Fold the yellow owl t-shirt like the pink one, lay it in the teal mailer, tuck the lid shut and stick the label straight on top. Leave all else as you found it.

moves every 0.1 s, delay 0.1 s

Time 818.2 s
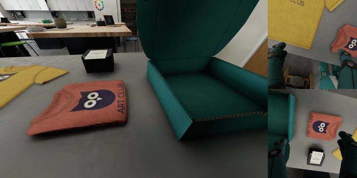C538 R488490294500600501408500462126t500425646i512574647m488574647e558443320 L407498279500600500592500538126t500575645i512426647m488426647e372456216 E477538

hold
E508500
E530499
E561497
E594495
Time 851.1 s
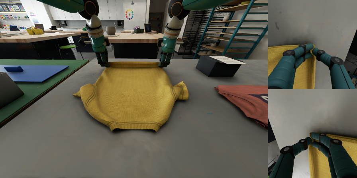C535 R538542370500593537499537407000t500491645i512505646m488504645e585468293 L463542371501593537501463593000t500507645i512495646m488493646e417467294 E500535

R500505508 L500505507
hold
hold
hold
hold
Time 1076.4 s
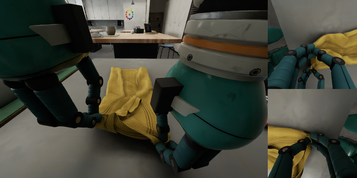C535 R515541269495600503519504402000t500489644i512502646m488501646e570437294 L482530274505600505518494598000t500509645i512498646m488500647e414440291 E500535

R501483505
R501483507
R501485508
R501488508
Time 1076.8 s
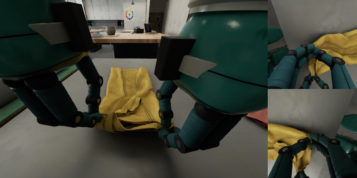C535 R515533271495600504520504402000t500489644i512502646m488501646e575429290 L482530275505600505518494598000t500509645i512498646m488500647e414440291 E500535

R501492506
R501496503
hold
hold
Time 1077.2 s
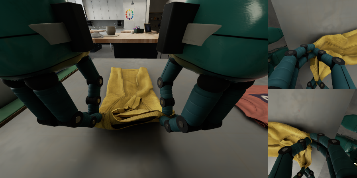C535 R516530273495600503520504402000t500489644i512502646m488501646e577427289 L482530275505600505518494598000t500509645i512498646m488500647e414440291 E500535

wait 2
R500495502500501500500 L500494501500499500500
R500488503499502500500 L500488503499498500500
R500481505499503501500 L499481505498498500500
R501477507498503500500 L499477506497497500500
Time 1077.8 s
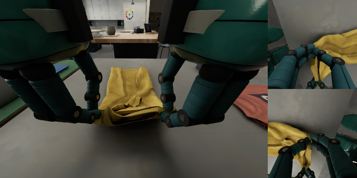C535 R516527274495600503518504402000t500489644i512502646m488501646e578426288 L482527275505600504517495598000t500509645i512498646m488500647e413438290 E500535

R501475508498503500500 L499475506497496500500
R500475508498503500500e510486488 L499475506497497500500e491485490
R500475507497502500500e510487489 L499474507497498500500e493485490
R500474507497501500500e510490490 L499474507497499500500e494486491
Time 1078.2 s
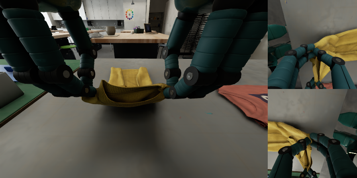C535 R516515277495600500513501401000t500489644i512502646m488501646e584419282 L481515278506600500512499599000t500509645i512498646m488500647e408430285 E500535

R501475508497500500500e510493491 L500475507497500500500
R501475509497500500500 L500475508497501501500
R500476511497500500500 L500476511496501501500
R499478513497500500500 L500478513496500500500
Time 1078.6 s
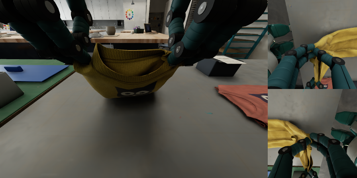C535 R516505280495600496513497401000t500489644i512502646m488501646e588417279 L481505281505600496512503599000t500509645i512498646m488500647e407427282 E500535

R499483513497500500500 L499483513497500500500
R500489510 L499489510498500500500
R500495505499500500500 L500495505
hold
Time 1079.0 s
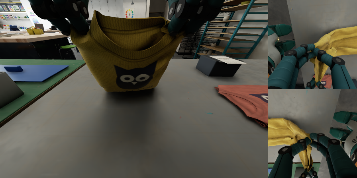C535 R516498285494600492513493401000t500489644i512502646m488501646e590417278 L481498286505599491512508599000t500509645i512498646m488500647e406426281 E500535

L500500500
hold
hold
hold
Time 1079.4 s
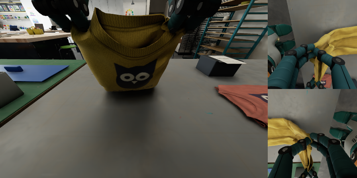C535 R516497285494599491513492401000t500489644i512502646m488501646e590417278 L481497286505599491512508599000t500509645i512498646m488500647e406426281 E500535

hold
hold
hold
R500500501
hold
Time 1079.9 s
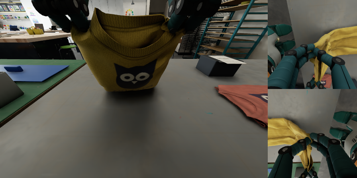C535 R516497285494599491513492401000t500489644i512502646m488501646e590417278 L481497286505599491512508599000t500509645i512498646m488500647e406426281 E500535

hold
hold
hold
R500500506 L500499506
R500499514e499500501 L500499513500499500500
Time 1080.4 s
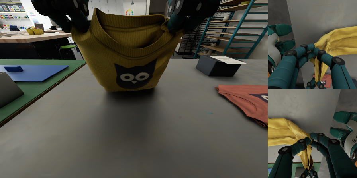C535 R516497286494599491513492401000t500489644i512502646m488501646e590417278 L481497286505599491512508599000t500509645i512498646m488500647e406426281 E500535

R500499522e497502503 L500499519500498501500
R500498527e497505505 L499499524500498501500
R500500529e494507507 L499499527500498500500
R500501529e492506507 L499501527500498500500
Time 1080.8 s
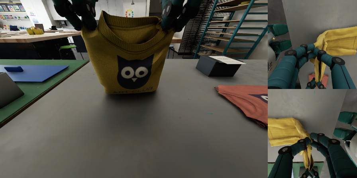C535 R516497296494599491513492401000t500489644i512502646m488501646e589418280 L481497295505599491510509599000t500509645i512498646m488500647e407427282 E500535

R500502530 L499502527499498500500
R499503530500501500500 L499503527499498500500
R499506529499501499500 L499505527
R498506529499501500500 L498506527500498501500
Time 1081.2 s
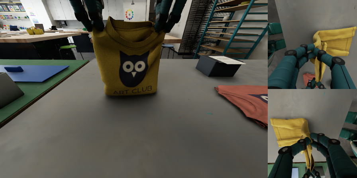C535 R516498310495599490512491401000t500489644i512502646m488501646e584424284 L480498309505599489507510599000t500509645i512498646m488500647e410431286 E500535

R498507528e488508508 L498507527500498500500
R498508528 L498509526
R498510527501501501500 L497510525501498500500
R498513526 L497513524500498500500
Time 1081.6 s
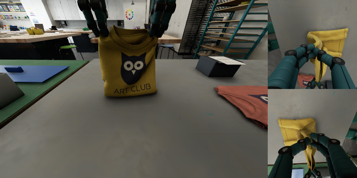C535 R515502321494599489512490401000t500489644i512502646m488501646e580427287 L480502319506599489505511599000t500509645i512498646m488500647e413434288 E500535

R498514526501501501500 L498514524500499499500
R498515525501501502500 L498515524501499499500
R498516525e488514508 L498516523
R498517524501501501500e487514507 L498517523501499500500e510510507
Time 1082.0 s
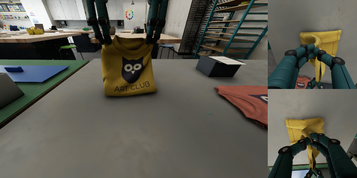C535 R514508332491599490510491401000t500489644i512502646m488501646e576434291 L479508329507599489502510599000t500509645i512498646m488500647e416439291 E500535

R498518522501502501500e488516507 L498519522501499500500
R498518522502502502500e490516506 L499518522502500500500
R499521521e489517505 L498521520502500500500
R499523520502501501500 L498522520502500500500
